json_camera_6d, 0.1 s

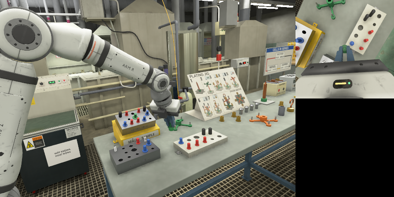R 97 105 700, 30 75 59, 86 6 -51, 11. Base. Camera 415, -9 -96 -26
{"arm": {"position": [0.097, 0.105, 0.700], "rotation": [0.421, -0.655, 0.627, 0.858, 0.062, -0.511], "gripper": 0.011}, "base": [0.000, 0.000, 0.000]}

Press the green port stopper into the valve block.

{"arm": {"position": [0.045, 0.113, 0.682], "rotation": [0.359, -0.656, 0.664, 0.895, 0.040, -0.444], "gripper": 0.000}, "base": [0.000, 0.000, 0.000]}
